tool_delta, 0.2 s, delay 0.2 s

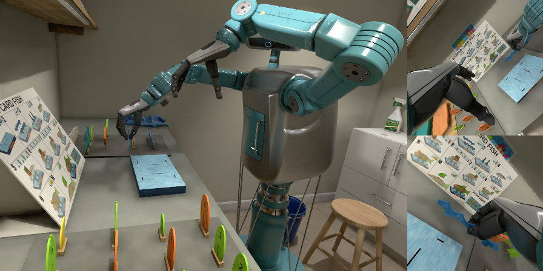R -243 279 881, -6 100 -1, -96 -6 -27, 0, tips 15 39 124, 24 54 126, 7 54 125. L -8 82 678, 0 100 0, 98 0 21, 96, tips 15 12 123, 21 -106 124, 4 -106 125. Base. Camera 399, 3 28 96, 100 -9 0

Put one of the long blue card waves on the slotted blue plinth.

R499500500500500500500t500503499i500499500m500498499 L501500500500500500500 B466537557
